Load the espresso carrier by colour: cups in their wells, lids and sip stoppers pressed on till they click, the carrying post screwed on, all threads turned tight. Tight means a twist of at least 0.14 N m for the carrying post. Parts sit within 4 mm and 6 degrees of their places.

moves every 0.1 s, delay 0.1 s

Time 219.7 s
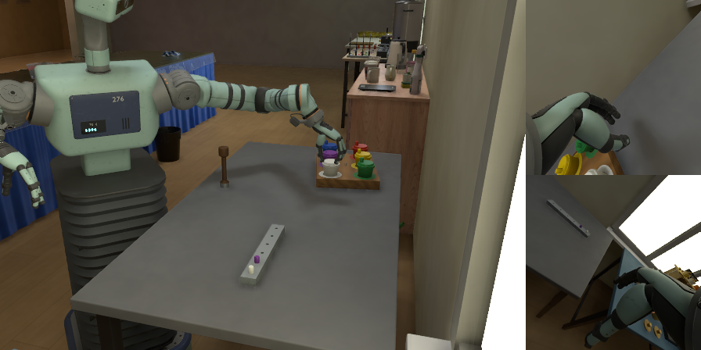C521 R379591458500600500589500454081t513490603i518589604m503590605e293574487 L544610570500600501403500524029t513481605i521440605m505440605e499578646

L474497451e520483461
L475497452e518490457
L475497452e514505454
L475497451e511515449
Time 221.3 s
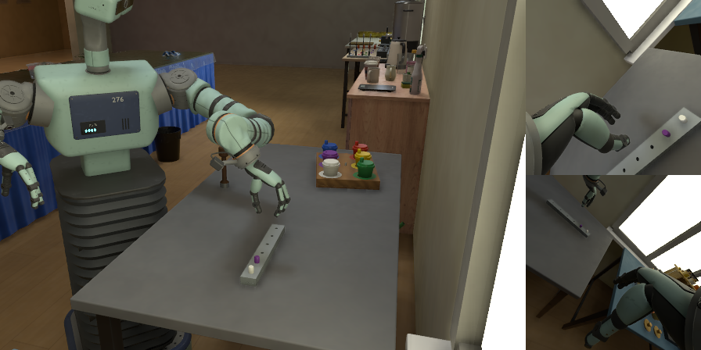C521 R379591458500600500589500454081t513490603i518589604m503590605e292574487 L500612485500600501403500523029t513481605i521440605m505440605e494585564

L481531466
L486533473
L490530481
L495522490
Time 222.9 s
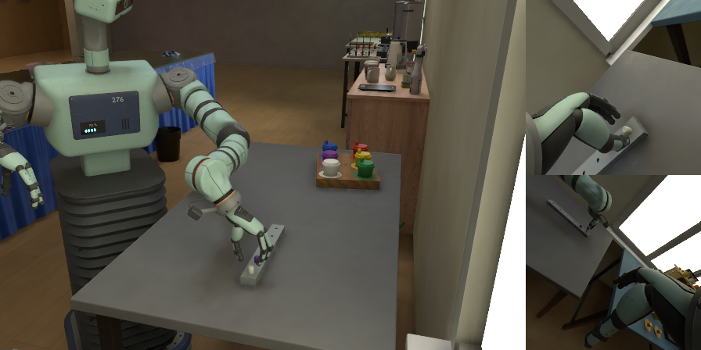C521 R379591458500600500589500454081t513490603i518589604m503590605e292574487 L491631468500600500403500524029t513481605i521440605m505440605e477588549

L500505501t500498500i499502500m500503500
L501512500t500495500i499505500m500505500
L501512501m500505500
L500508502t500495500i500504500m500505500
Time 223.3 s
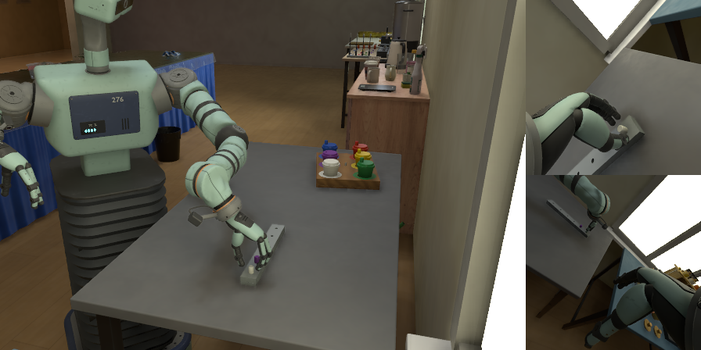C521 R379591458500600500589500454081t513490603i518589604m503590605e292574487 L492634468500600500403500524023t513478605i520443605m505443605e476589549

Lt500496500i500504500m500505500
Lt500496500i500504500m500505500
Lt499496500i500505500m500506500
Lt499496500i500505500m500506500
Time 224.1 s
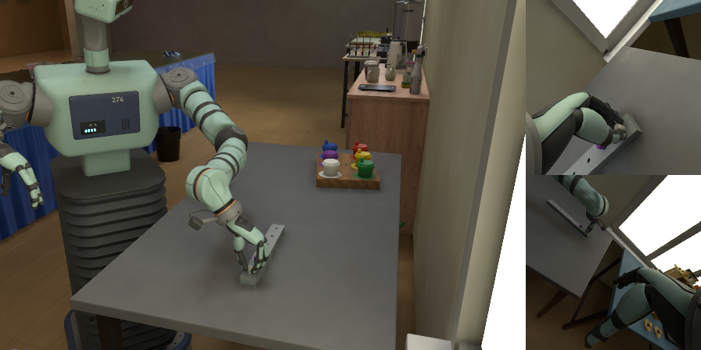C521 R379591458500600500589500454081t513490603i518589604m503590605e292574487 L492636468500600500403500524007t513472605i520453606m505452606e476590549

Lt501491498i499502499m500506498
Lt501485496i499503498m500508497
L500497502i499504498
L500491502m499507497
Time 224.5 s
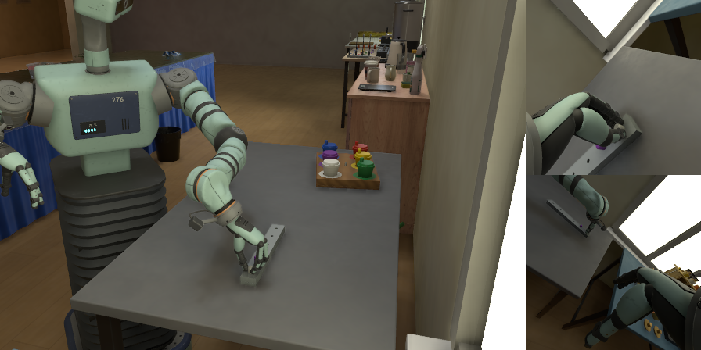C521 R379591458500600500589500454081t513490603i518589604m503590605e292574487 L492636467500600500403500524004t513470605i520454605m506453606e476590549

L500483502i499505498
L500472503m499508496
L501463505e507485499
L505459514
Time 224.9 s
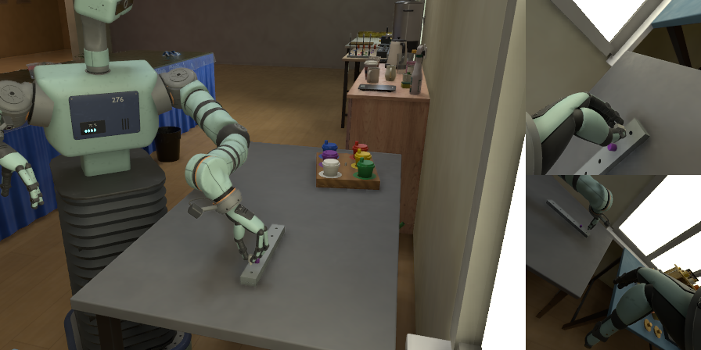C521 R379591458500600500589500454081t513490603i518589604m503590605e292574487 L492627468500600500403500524004t513470605i520454605m505453606e477588549

L509461524t501488496i499504498
L513471536t501487495i499505498
L517481545t501485495i499506498m499509496
L520490550t501484494
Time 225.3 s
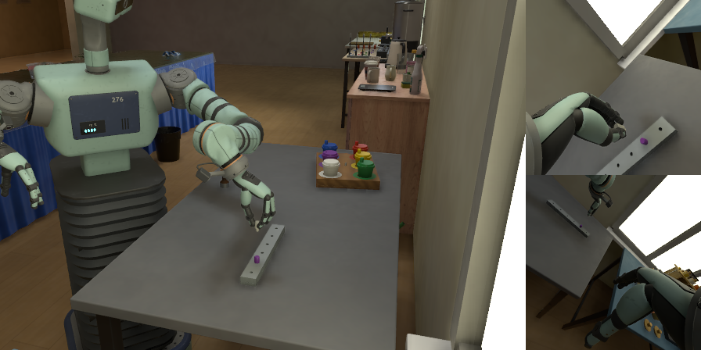C521 R379591458500600500589500454081t513490603i518589604m503590605e292574487 L496613480500600499403500524004t513470604i520454605m506453606e487585556

L520496551i498507497m499510495
L520499551
L520500552
L519500552
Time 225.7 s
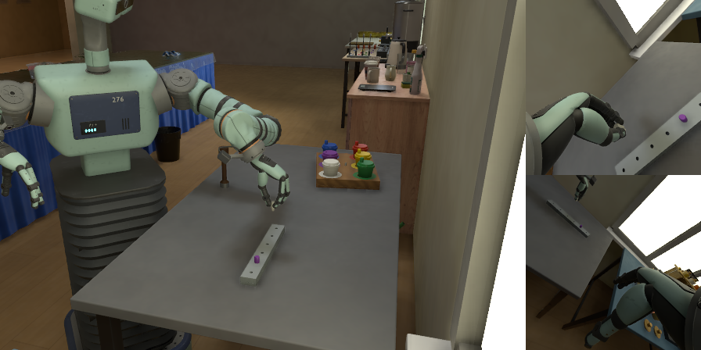C521 R379591458500600500589500454081t513490603i518589604m503590605e292574487 L505611501500600499403501524003t513469604i520454605m505453606e499588575

L519499552
L520499552
L520500552
L520500551
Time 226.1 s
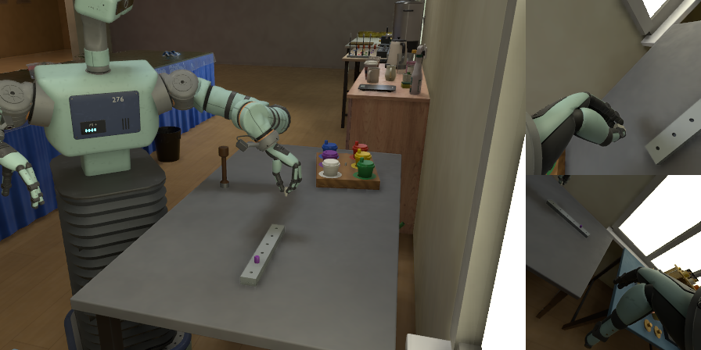C521 R379591458500600500589500454081t513490603i518589604m503590605e292574487 L514612524500600499403500524003t513469604i520454605m505453606e507585598

L520499551
L520499552e496484554
L519499552e491484553
L519499551e488483549
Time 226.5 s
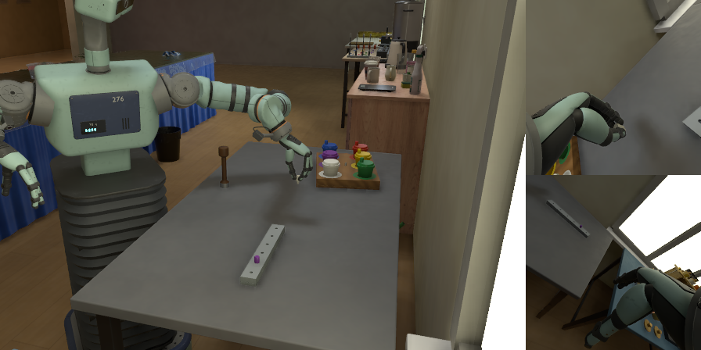C521 R379591458500600500589500454081t513490603i518589604m503590605e292574487 L523612546500600499403500524003t513469604i520454605m505454606e507578623

L518499550e484494546
L518500549e480511541
L519499550e476522538
L519499552e473526535
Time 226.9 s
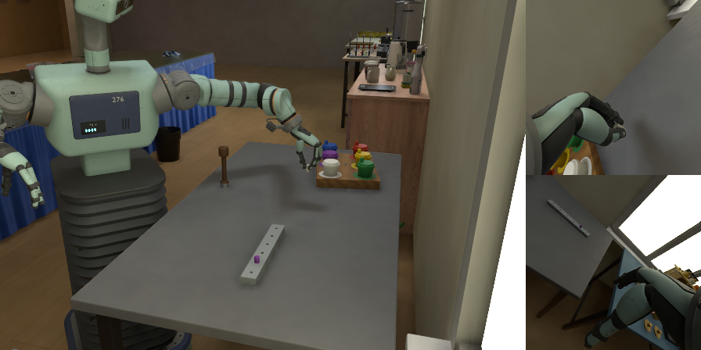C521 R379591458500600500589500454081t513490603i518589604m503590605e292574487 L531612567500600499403500524003t513469604i520454605m505453606e500577645

L519500552
L519501552
L519503551
L519504549
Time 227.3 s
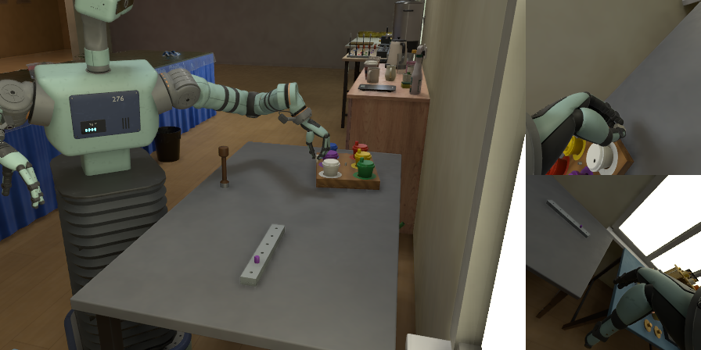C521 R379591458500600500589500454081t513490603i518589604m503590605e292574487 L540612590500600499403500524003t513469604i520454605m505453606e488587660

L518504547
L514504541
L511503534e488510505
L508502523t500484494
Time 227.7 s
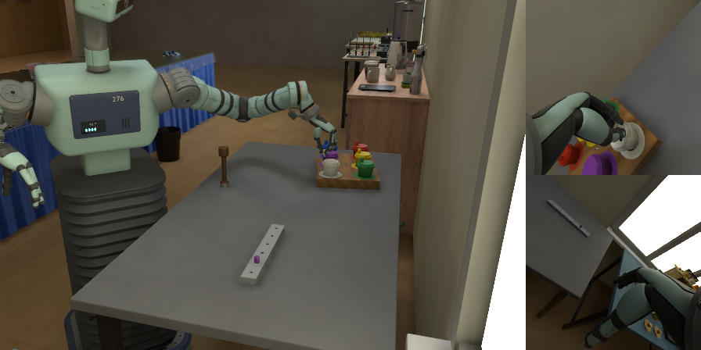C521 R379591458500600500589500454081t513490603i518589604m503590605e293574487 L548614611500600500403500524003t513469604i520454605m505453606e477594667

L504501513
L501499506t499487495i499505498m500508496
Lt499489497i499504499m500507497
hold
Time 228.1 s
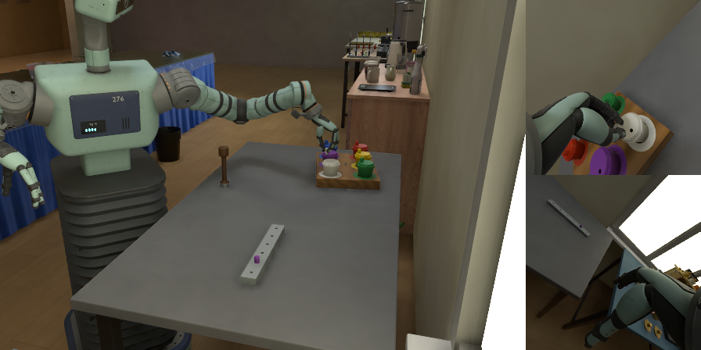C521 R380591458500600500589500454081t513490603i518589604m503590605e293574487 L550614614500600500403500524003t513470604i520454605m505453606e476595667

Lt499489496
Lt500489496
hold
hold
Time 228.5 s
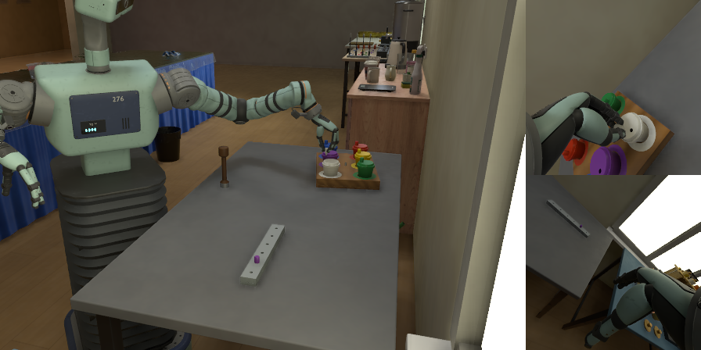C521 R380591458500600500589500454081t513490603i518589604m503590605e293574487 L550614614500600500403500524004t512470604i520454605m505453606e476595668

L498498499
hold
hold
hold
L500503500
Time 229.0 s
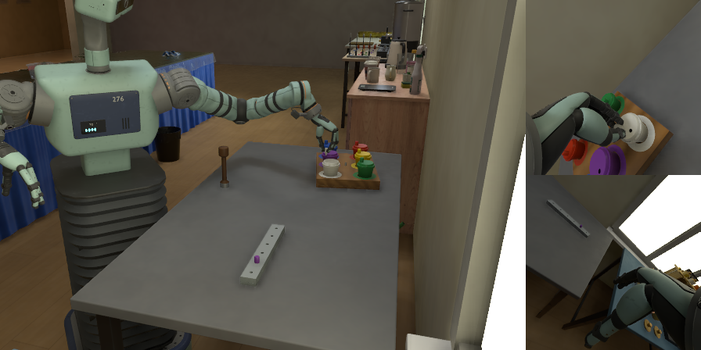C521 R379591458500600500589500454081t513490603i518589604m503590605e293574487 L549614614500600500403500524004t512470604i520454605m505453606e476595667

L501507499
L502508499
L501507499
L500504500
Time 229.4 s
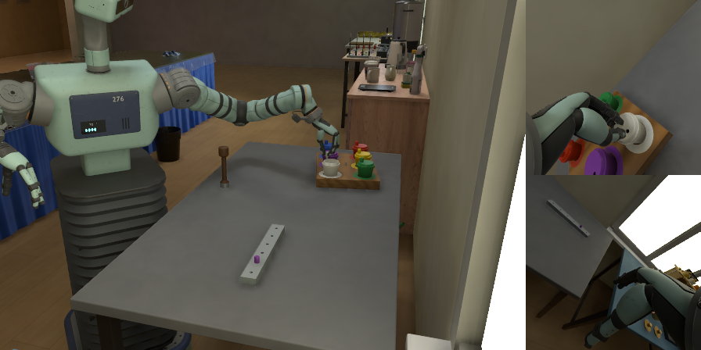C521 R380591458500600500589500454081t513490603i518589604m503590605e293574487 L550618613500600500403500524004t512470604i520454605m505453606e476597667

L499502500
L499502500
L499501501
L499500501
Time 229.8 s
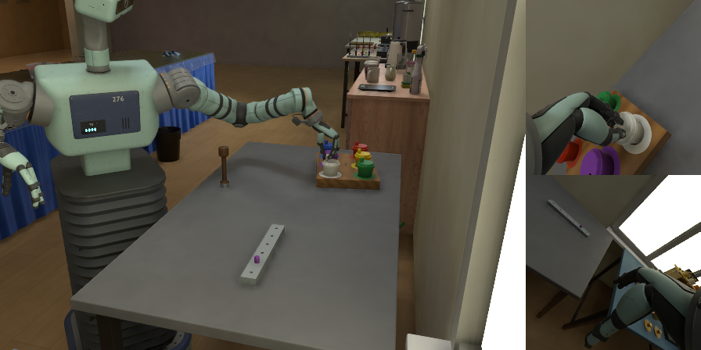C521 R379591458500600500589500454081t513490603i518589604m503590605e293574487 L550620613500600500403500524004t512470604i520454605m505453606e475598666

hold
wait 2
L499500501t500494498i500502499m500504498
L499501501t500501500i500501500m500501500
L499501500i500499500m500499500
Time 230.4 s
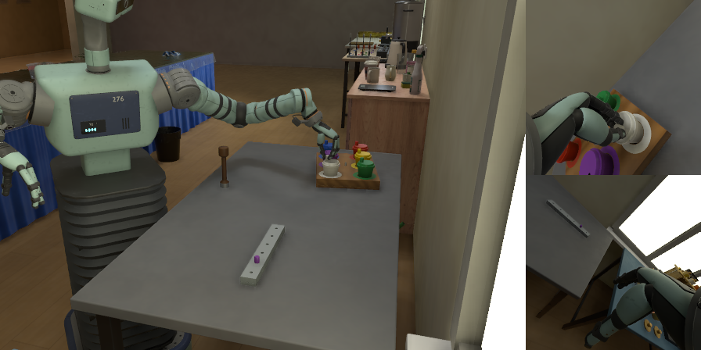C521 R379591458500600500589500454081t513490603i518589604m503590605e293574487 L550620613500600500403500524004t512471605i520454605m505453606e475598666

Lt500501500i500498500m500498500
Lt500501500i500497500m500497500
Lt500502500i500496500m500497500
L499495500t500508499i500491500m500490499
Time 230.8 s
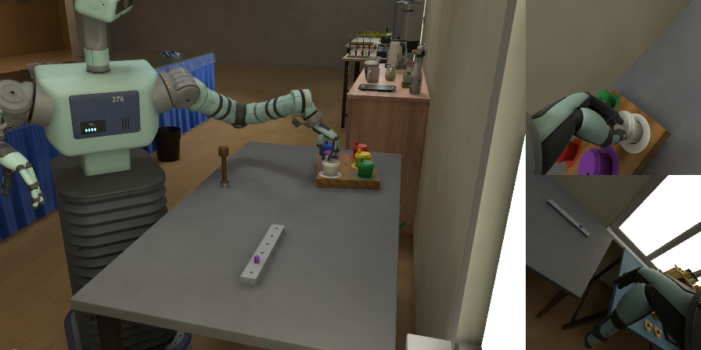C521 R379591458500600500589500454081t513490603i518589604m503590605e293574487 L550621613500600500403500524008t512472605i520452605m505451606e475599666

L499491500t500510500i500489500m500489499
L499489501t500507500m500492499
L498489501
L498491500
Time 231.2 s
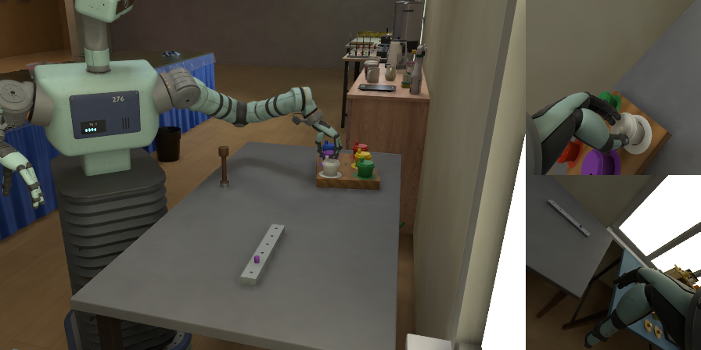C521 R380591458500600500589500454081t513490603i518589604m503590605e293574487 L550618613500600500403500524028t512481605i520441605m505440605e476596667

L499492500
hold
L499497501
hold
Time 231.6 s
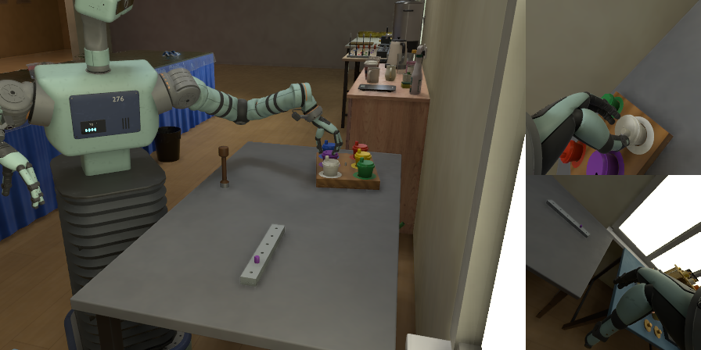C521 R379591458500600500589500454081t513490603i518589604m503590605e293574487 L550616613500600500403500524029t512482605i520440605m505440605e476595667

hold
L503499500
L508499500
L511499499
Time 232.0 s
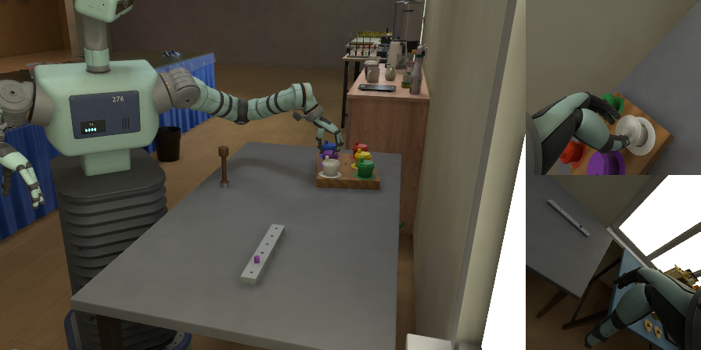C521 R379591458500600500589500454081t513490603i518589604m503590605e293574487 L551616613500600500403500524029t512482605i520440605m505440605e477595667

L511500499
L508502500
L504504501
L501506500
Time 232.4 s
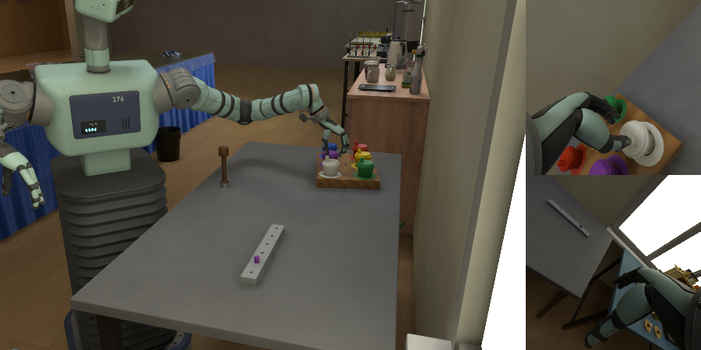C521 R380591458500600500589500454081t513490603i518589604m503590605e293574487 L556617613500600500403500524029t512482605i520440605m505440605e479595664

L500507500e499508496
L500510501t501499500
L501512501
L502512501t502499500
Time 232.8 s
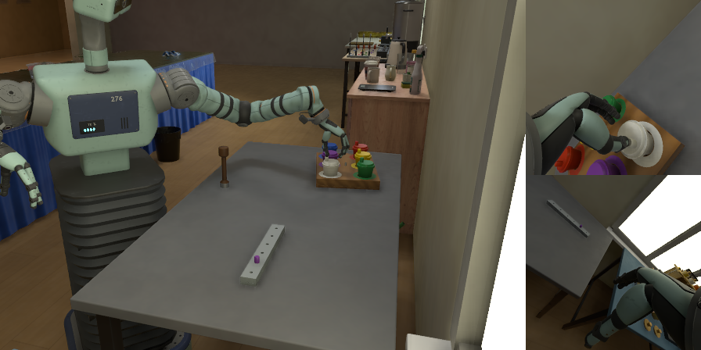C521 R379591458500600500589500454081t513490603i518589604m503590605e293574487 L556618612500600500403500524029t511482604i520440605m505440605e480597663

L503513502
Lt503499501
hold
Lt504498501
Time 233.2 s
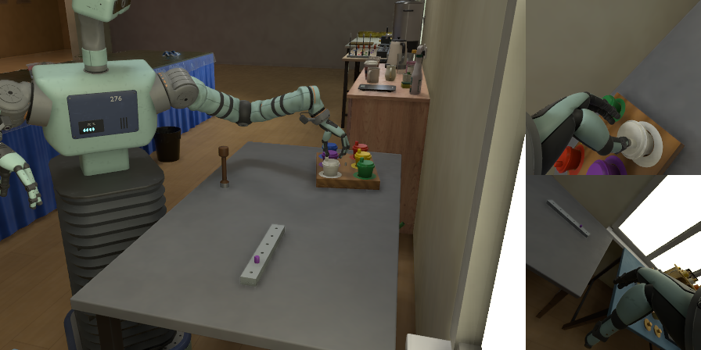C521 R378591458500600500589500454081t513490603i518589604m503590605e293574487 L556618612499600501403499524030t511483604i520440605m505440605e480596663

Lt504497501
L502511502
L502504502t504497501
L502496501t504497501
L501489501t504496500
